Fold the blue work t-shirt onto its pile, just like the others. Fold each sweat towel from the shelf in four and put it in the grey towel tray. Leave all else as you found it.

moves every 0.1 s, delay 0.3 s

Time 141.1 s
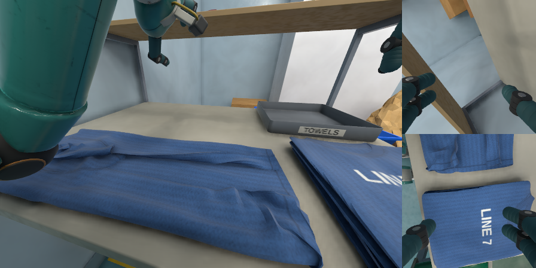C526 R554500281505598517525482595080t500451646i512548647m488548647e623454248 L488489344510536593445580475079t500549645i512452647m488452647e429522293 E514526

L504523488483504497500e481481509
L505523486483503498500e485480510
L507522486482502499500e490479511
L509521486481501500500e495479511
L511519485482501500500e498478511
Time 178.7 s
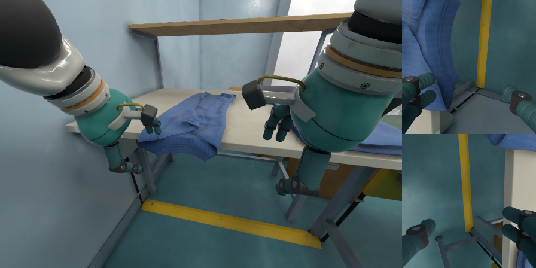C528 R531539297504589546517454587080t500451646i512548647m488548647e603487273 L469546313516584552484554417080t500549646i512452647m488452647e384496280 E511529

R483521511516499498500e477523503 L490513505514502495500
R483517510516499499500 L489510505514502495500
R485513509516498499500 L490508505514502496500
R486510509516498498500 L491506506515502496500
R487507509517498497500 L491505506515502496500
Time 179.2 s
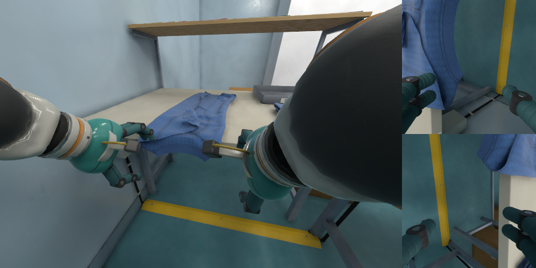C528 R520552304504569572513428568080t500451646i512548647m488548647e591499276 L464554316525566571488575435080t500549646i512452647m488452647e376499267 E511529

R488506509517498497500e480511502 L491503506515502496500e494505482
R490505508516498498500e481509502 L491502506515501496500e495506483
R491505508516498498500e482510500 L491502506515501496500e497509483
R491505507515499497500e482510499 L492502505514502496500
R493503506514499497500 L493502505513502497500
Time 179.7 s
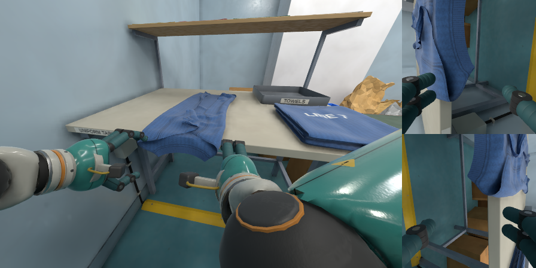C528 R514555308503546589508411546080t500451646i512548647m488548647e580506276 L459555320530544584491589456080t500549646i512452647m488452647e373503256 E511529

R494502505512498498500 L493502505512501497500
R496502504510499498500 L494502504510501498500
R497501504509499498500 L495501503508501498500
R498501503507499499500e497507496 L497500503506501498500
R499501501 L498500502
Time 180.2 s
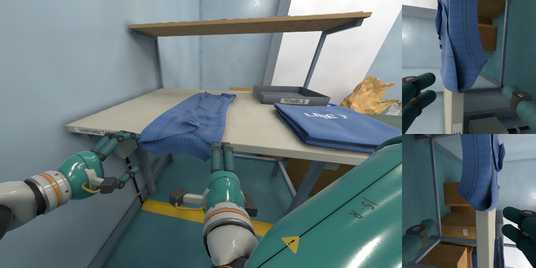C528 R510556312502522598504402522080t500451646i512548647m488548647e572511275 L455556323534521591496598479080t500549646i512452647m488452647e373508249 E512529

L500500501501500500500
L500500500
hold
hold
R500500502 L500500502
